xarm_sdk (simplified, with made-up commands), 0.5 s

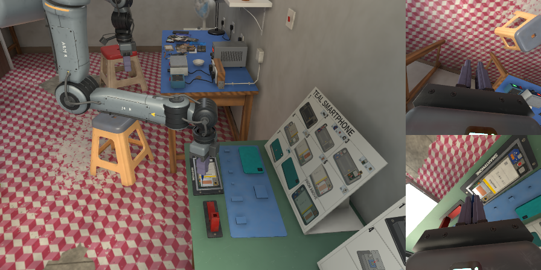R 186 -526 88, 0 0 -100, 99 13 0, 7. L 455 70 191, -1 0 -100, 62 79 -1, 15. Base. Camera -405 -906 721, 68 44 -58, 56 -83 3
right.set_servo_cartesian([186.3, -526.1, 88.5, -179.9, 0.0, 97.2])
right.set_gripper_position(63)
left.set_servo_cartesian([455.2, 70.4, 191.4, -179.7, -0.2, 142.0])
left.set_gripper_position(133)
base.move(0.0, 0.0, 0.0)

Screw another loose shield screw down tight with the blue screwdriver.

right.set_servo_cartesian([185.9, -526.9, 88.9, -180.0, -0.1, 156.6])
right.set_gripper_position(0)
